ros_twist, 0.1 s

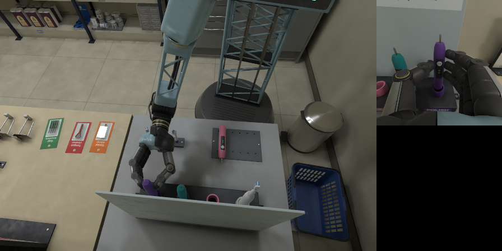R 883 -180 153, 97 21 -8, 21 -98 -1, 19, tips 0 -22 175, 30 20 178, 0 20 178, -30 20 178. Camera 1021 13 803, -48 -19 -85, -32 95 -3

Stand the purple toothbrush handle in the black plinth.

twist: {linear: {x: 0.003, y: -0.003, z: -0.068}, angular: {x: 0.00, y: 0.00, z: -0.06}}
gripper: {position: 0.004}
thumb: {thumb_x: 0.000, thumb_y: 0.000, thumb_z: 0.000}
index: {index_x: 0.000, index_y: 0.000, index_z: 0.000}
middle: {middle_x: 0.000, middle_y: 0.000, middle_z: 0.000}
ring: {ring_x: 0.000, ring_y: 0.000, ring_z: 0.000}
